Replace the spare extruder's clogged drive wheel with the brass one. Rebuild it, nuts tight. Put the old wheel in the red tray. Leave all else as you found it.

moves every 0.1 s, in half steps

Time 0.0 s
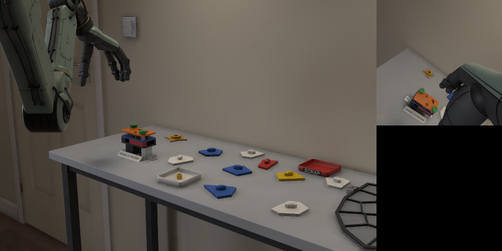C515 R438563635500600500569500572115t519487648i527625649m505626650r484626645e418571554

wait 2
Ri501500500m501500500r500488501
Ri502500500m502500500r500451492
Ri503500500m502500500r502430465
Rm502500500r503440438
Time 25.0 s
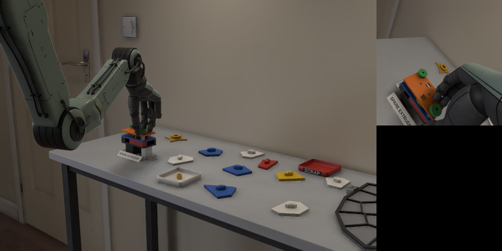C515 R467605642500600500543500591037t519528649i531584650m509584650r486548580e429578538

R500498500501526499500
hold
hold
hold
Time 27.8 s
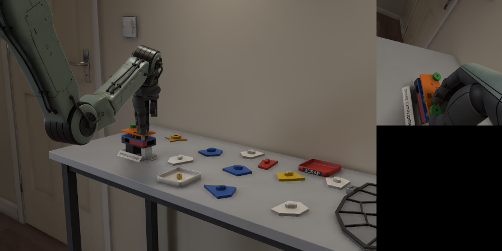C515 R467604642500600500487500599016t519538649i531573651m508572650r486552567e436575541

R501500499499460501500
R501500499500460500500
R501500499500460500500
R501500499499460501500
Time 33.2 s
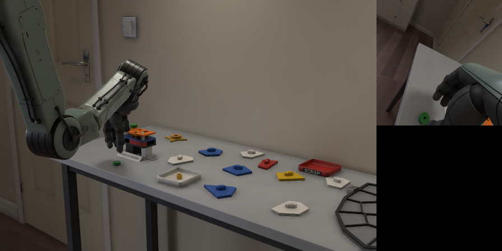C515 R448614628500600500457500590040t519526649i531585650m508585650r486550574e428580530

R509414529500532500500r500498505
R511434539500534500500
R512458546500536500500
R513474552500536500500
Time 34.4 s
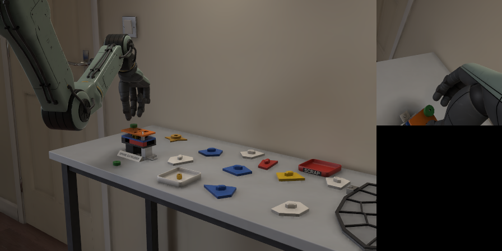C515 R458597662499600499533501594039t519527648i531585650m508585650r486548579e430570554

R503520511
hold
hold
R500500500
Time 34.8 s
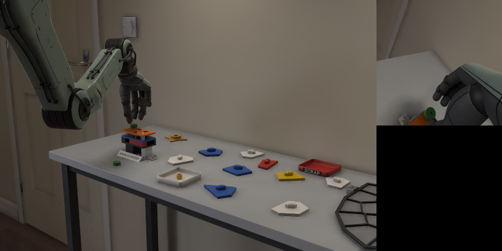C515 R458600663500600500535500594039t519527648i531584650m508585650r486548579e430570555

R500502500t500501500i500499500m500499500
R500512500t500503500i500498500m500498500
R500522497t501510498i499495499m500495498r500501498
R500524497t500501500i500499500m500499500r500501500
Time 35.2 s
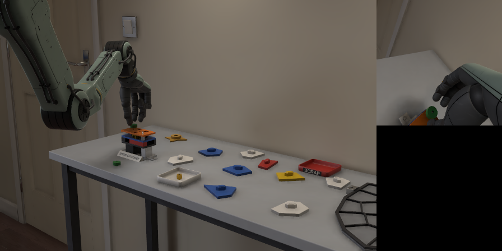C515 R458602663500600500535500594033t520531648i531582650m508583650r486548579e429570554

R500522497i500501500m500501500r500500501
R500514500
hold
R500500500t500499500i500501500
hold
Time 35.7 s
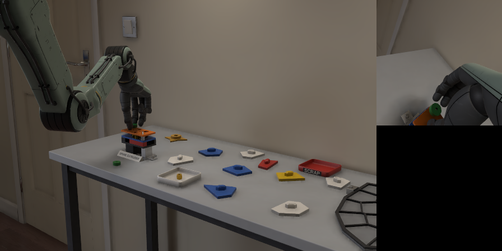C515 R458605663500600500535500594035t519529648i531584650m508584650r487548580e429571553

Rt500501500i500498500m500499500
Rt500504500i500495500m500495500
hold
Ri500495500m500495500
Rt500503500i500495500m500495500
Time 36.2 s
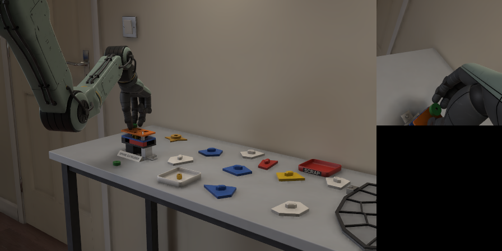C515 R458605663500600500535500594027t520533648i531579650m508579650r487548580e429571553

Rt500503500i500495500m500495500
Rt500503500i500500499m500495500
Rt500504500i500501499m500495500
Ri500501500m500495500
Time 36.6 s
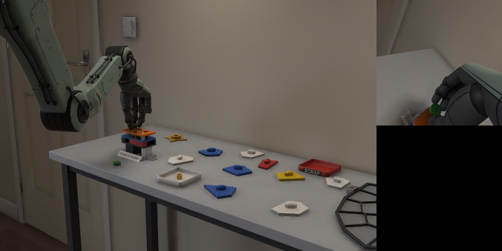C515 R458605663500600500535500594021t520535648i531577650m508574650r487548580e429571553

Rt500504500i500501500m500500499
Rt500504500m500501499
Rt500503500i499498500m500496499
Rt501509497i499494499m500491498r500500497
Rt501514495i499491498m500488496r500500496
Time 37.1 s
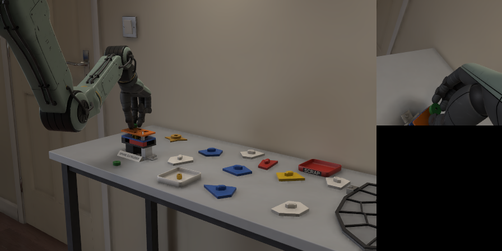C515 R458605663500600500535500594018t520539649i531578650m508574650r487548580e429571553

hold
R499500499500498500500t501517494i499492497m499490495r500500496
R499500499500482500500t502519494i499492497m499489495
R500500500500464500500r500500497
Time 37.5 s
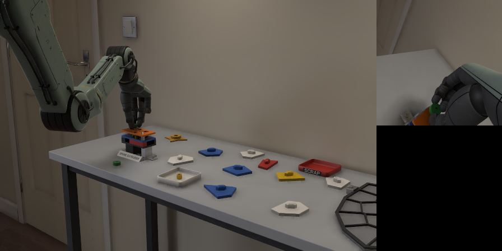C515 R458605663500600500529500596015t520540648i531576649m508571650r487548574e430571553

R500500500500456500500i498491497r500501497
R499500499500454500500t500512496i499493498m500493497r500501497
R499500499500454503500r500501497
R499500499500456503500t500513496i499492498r500501497
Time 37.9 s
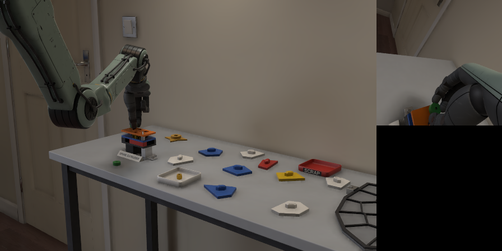C515 R459605663500600500495500600015t521540648i531577649m508571650r486549571e435569555

R499500499500456500500t500516495i499491497m499492496
R497500497500454500500t500518494i498490497m499491496r500501498
R497500497499454501500r500502498
R499500499499458501500
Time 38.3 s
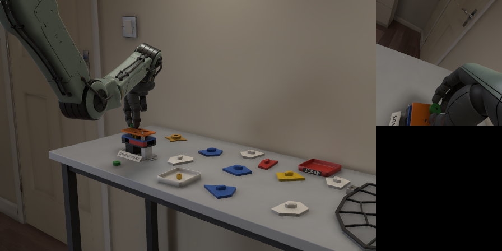C515 R459605663500600500461500592014t520541648i530577649m507571650r486551568e440564560

R497500497500474500500
hold
R498498496499500501500
hold
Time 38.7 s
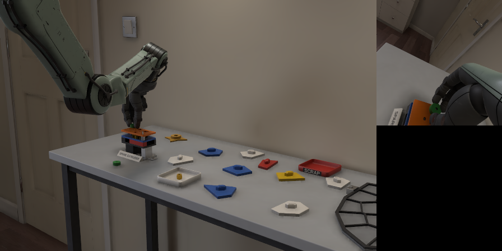C515 R459605663500600500451500587014t519541648i530577649m507571650r486552567e442562562

R499500499500500500500
R499498499
hold
hold
R500500500500500500500
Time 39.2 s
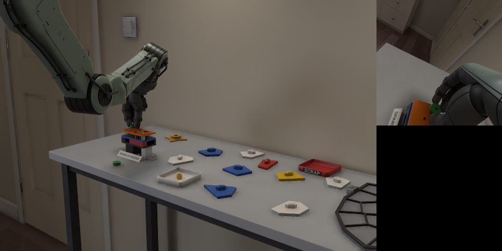C515 R459605663500600501450500587014t519540648i530577649m507571650r486552567e442562562

hold
hold
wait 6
R499500499t500510497i500494498m500495498
R498500496499502501500t500501500i500499500m500499500
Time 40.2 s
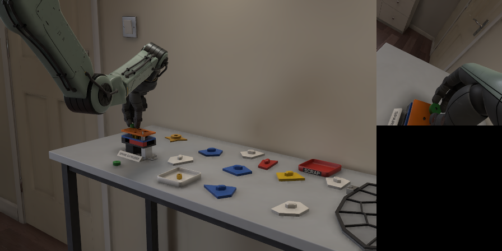C515 R459605663500600501451500587014t519540648i530577649m507571650r486552567e442562562

Rt500499500i500501500m500501500
R497500497
R497498497t500499500i500501500m500500499
R498496496i500501500m500501500
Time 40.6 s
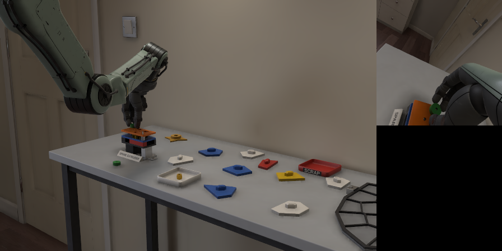C515 R459605663500600500451500587018t519538648i530579650m507573650r486552567e442562562

Rt500496500i500505500m500504500
R499498499t500492500i500508500m500511499r500498505
Rt500492500m501512499r500496508
Ri500503500r500497509
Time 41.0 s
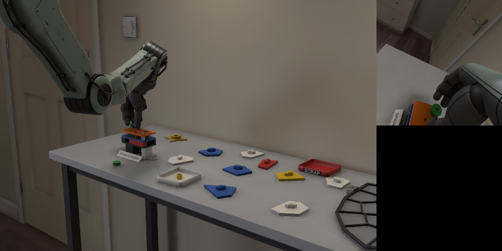C515 R458605663499600500451500587036t519531648i530587650m508585649r487549573e442562562

Rt501497500m501502500r500499507
Ri500498500m500498500r500500505
R500500503t500499501
R492500515i500498501
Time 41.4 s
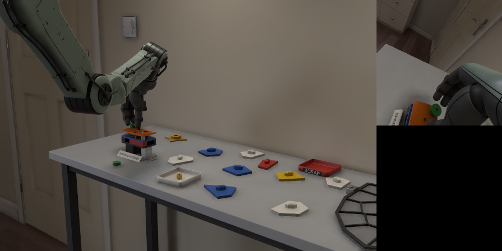C515 R458605664499600500451500587037t519529648i530585650m508584649r487548579e442562562

R486498528
R493498526i500499500
R503500521
R504500520
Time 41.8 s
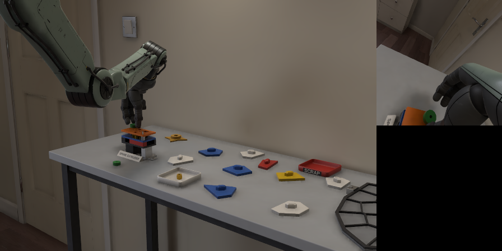C515 R458604668500600500451500587042t519523650i530584650m508584649r487548579e443559566

R501500520t500508499
R493500520t501509498
R487500518t502510498
R481500512t504510498
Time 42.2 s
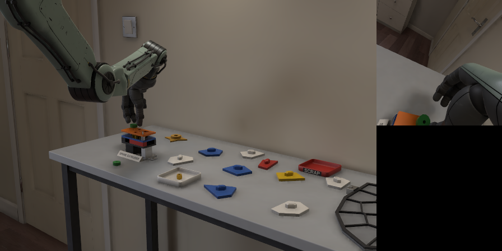C515 R457605672500600500451500587039t515525649i530584650m508584649r487548579e443556569

R478500507t506509499
R477502498500500500500t507507499
R478502491t508503500
R481502485t509500501
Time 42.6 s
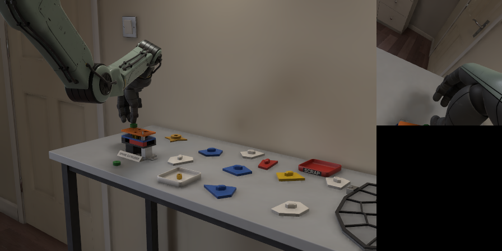C515 R453604673500600500451500587028t519537647i530584650m508584649r487548579e441557569

R486504480t508495502
R495502479t503494502
R502502480t501491502
R510504482t500490502
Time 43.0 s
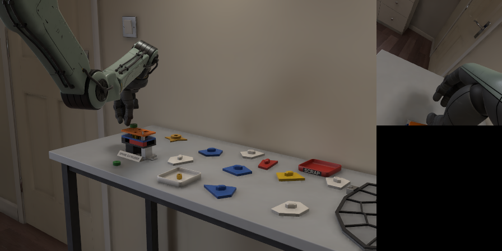C515 R451604669500600500451500587028t525537647i530584650m508584649r487548579e439560566

R516504485t498488502
R521504489t495487502
R524504494t492487502
R523504502t490490501
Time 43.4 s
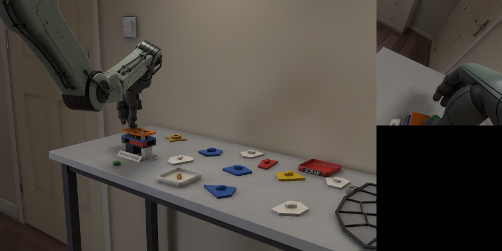C515 R455604666500600500451500587041t525523650i530584650m508584649r487548579e441561565

R520502510t489495500
R515500516t492501500
R508498518t496503500
R501500517t501506499
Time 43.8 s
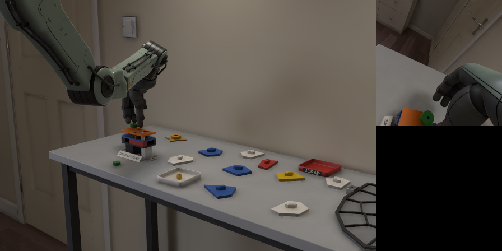C515 R458605670500600500451500587042t515522650i530584650m508584649r487548579e443558567

R494500516t504506499
R489498515t505507499
R484498512t505509499
R479500505t506509499
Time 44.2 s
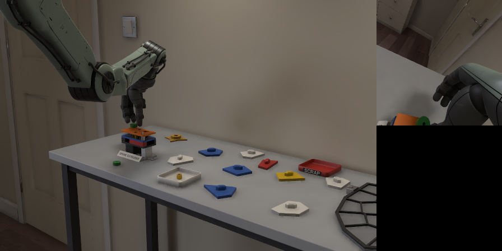C515 R456605673500600500451500587040t514525649i530584650m508584649r487548579e443556570

R476500500t508510499
R475500491t510508500
R479502484t511503500
R483502480t513498501
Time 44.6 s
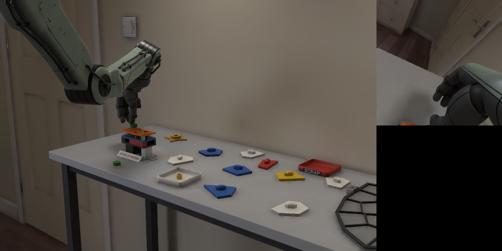C515 R452604672500600500451500587026t521538647i530584650m508584649r487548579e441557569

R492502476t509493502
R500502479t504492502
R509504481t500490502
R515502486t497492501
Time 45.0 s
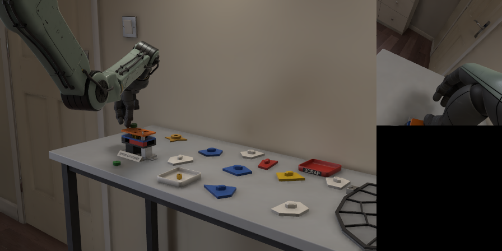C515 R452605668500600500451500587032t529533648i530584650m508584649r487548579e440561565

R518500492t494492501
R520500496t492492501
R523500502t490494501
R522502509t488497500
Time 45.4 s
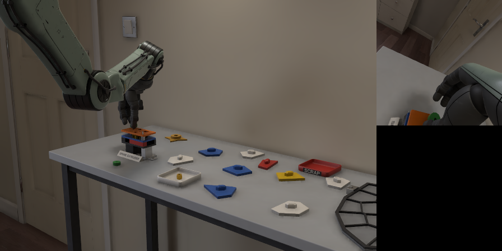C515 R455604667500600500451500587041t526523650i530584650m508584649r487548579e441560565

R515500516t489501499
R507498519t493504499
R501498520t497505499
R494500516t500506499
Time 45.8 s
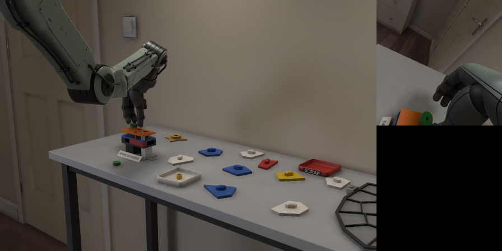C515 R458605671500600500451500587040t514524649i530584650m508584649r487548579e443557568

R489500515t502506499
R486500509t504506500
R482500505t506506500
R479500500t507506500
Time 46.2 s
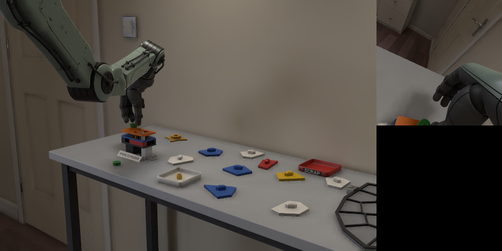C515 R455604673500600500451500587036t512529648i530584650m508584649r487548579e442556570

R477500493t509505500
R479502484t510502501
R483502480t513498501
R492502476t513493502
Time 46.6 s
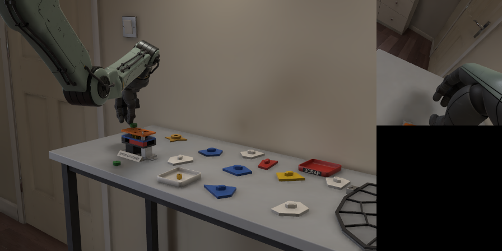C515 R451604671500600500451500587027t521538647i530584650m508584649r487548579e440558568

R500502476t507490502
R509506478t503489502
R516506482t500487502
R519506488t497487502
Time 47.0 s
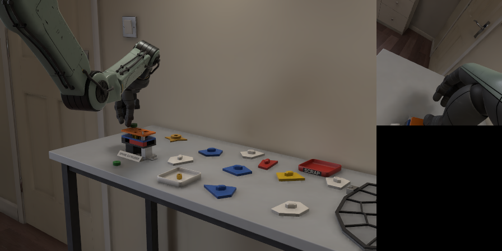C515 R453604667500600500451500587034t529531648i530584650m508584649r487548579e440561565

R521504495t493489501
R523504502t491492501
R522502509t490497500
R515500513t492501500
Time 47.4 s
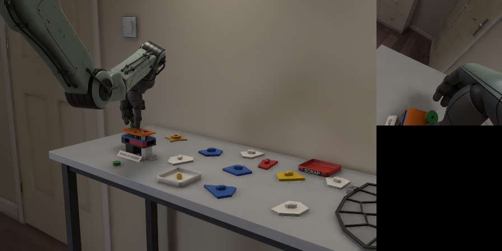C515 R457605668500600500451500587044t520521650i530584650m508584649r487548579e442559566

R507500517t495504499
R501500517t498505499
R495500517t500506499
R489498515t501507499
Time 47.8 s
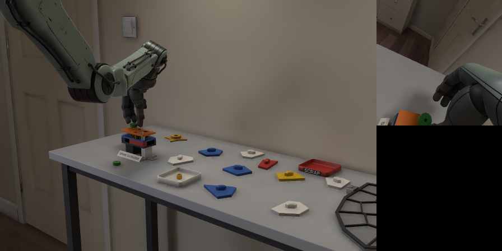C515 R457605672500600500451500587042t515523649i530584650m508584649r487548579e443556569

R485500511t503508500
R479500505t505509500
R476500500t507509500
R480502493t508505500
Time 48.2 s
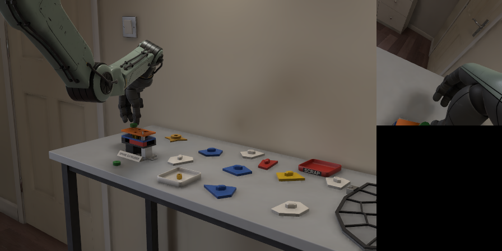C515 R454604673500600500451500587033t512531648i530584650m508584649r487548579e442556570

R481502485t510502500
R483502480t512500501
R489502474t512494502
R499502475t508491502
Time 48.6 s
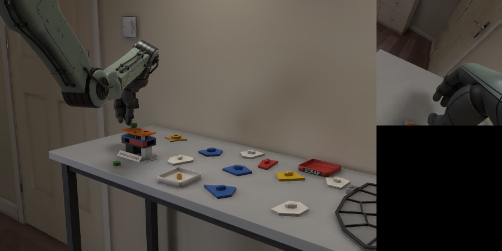C515 R451604670500600500451500587026t524539647i530584650m508584649r487548579e440559567

R509504478t504488502
R518502483t500487502
R521502489t496488501
R521502495t493490501
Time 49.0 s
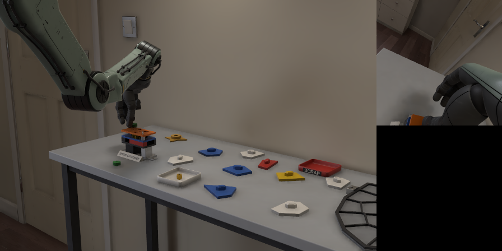C515 R454604667500600500451500587038t529527649i530584650m508584649r487548579e440561565

R521502497t490493501
R523502489t489497500
R523502475t491501500
R512502478t497504499
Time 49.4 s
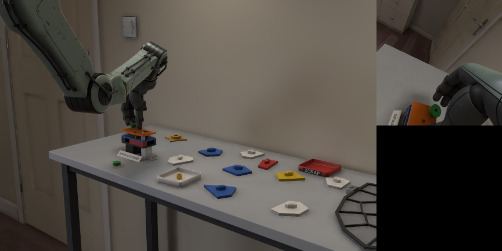C515 R458605663500600500451500587042t517523649i530584650m508584649r487548579e442562563

Rt501506499
hold
Rt502503500
R500500503
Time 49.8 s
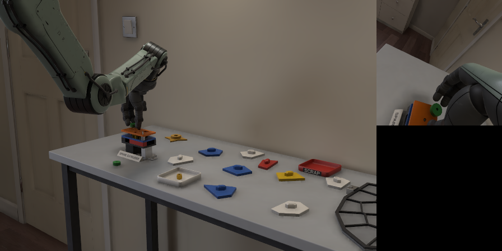C515 R458605663500600500451500587037t519528648i530584650m508584649r487548579e442562562

R492498515
R486498525
R493498526
R502500518
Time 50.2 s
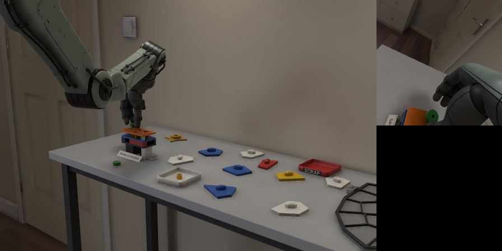C515 R457605667500600499451501587042t520523649i530584650m508584649r487548579e442559566

R505500518t500506499
R501500520t500508499
R495500520t500509499
R488500519t501510499
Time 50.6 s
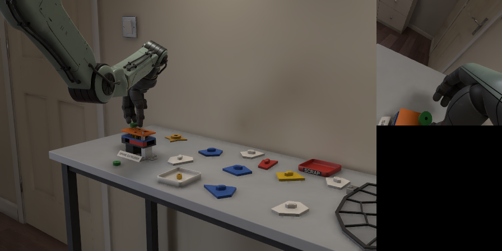C515 R458605671500600500451500587041t516524649i530584650m508584649r487548579e443557569

R482500514t503511499
R479500508t505511499
R477500501t507508499
R478500494
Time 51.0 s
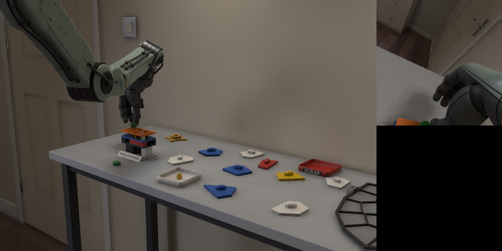C515 R455605673500600500451500587030t515535647i530584650m508584649r487548579e442556570

R481500488t508501500
R483500482t508497501
R492500479t506494501
R499502477t504491502
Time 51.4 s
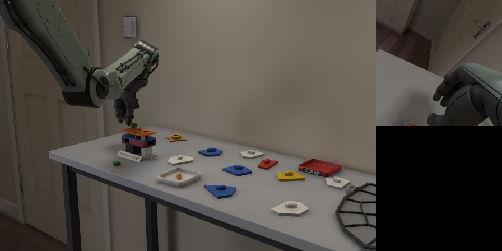C515 R451604670500600500451500587026t523539647i530584650m508584649r487548579e440559567

R507504480t501490502
R512502481t499487502
R518502486t496486502
R522502490t493487502
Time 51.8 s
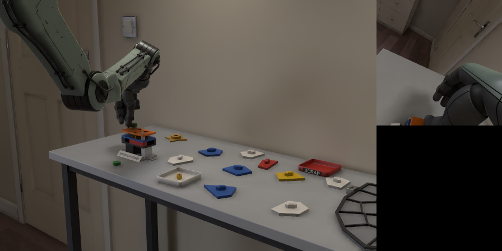C515 R453604667500600500451500587035t528530648i530584650m508584649r487548579e440561565

R522502496t491489501
R523502504t489494501
R518502510t491499500
R513500509t494503500
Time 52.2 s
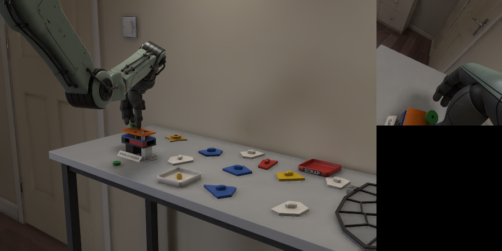C515 R457605668500600500451500587044t517521650i530584650m508584649r487548579e442559566

R509498487t497505499
R508498464501502499500t501506499
R505500470500518500500t504505499
R502500489500536500500
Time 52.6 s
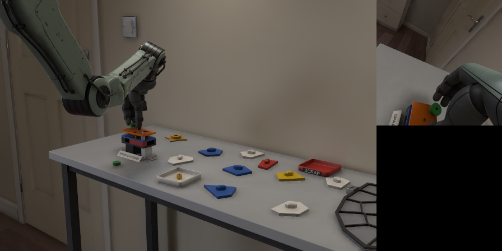C515 R459604663500600500460500592038t518527648i530584650m508584649r487548579e441563561

R499502499500544500500
R496502502500546500500t501501500
R499500501500546500500
R500500500499544499500
